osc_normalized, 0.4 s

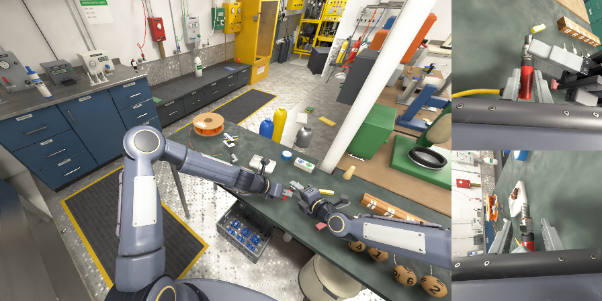R 524 -140 77, 78 47 -42, -20 -45 -87, 44. L 499 -108 75, 35 -75 -56, -53 -65 54, 20. Base. Camera 55 21 652, 72 19 -67, 25 -97 0

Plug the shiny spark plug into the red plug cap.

[-0.072, -0.099, 0.081, -0.015, 0.005, -0.001, 0.20, 0.000, 0.000, 0.000, 0.000, 0.000, 0.000, 1.00, 0.000, 0.000, 0.000]
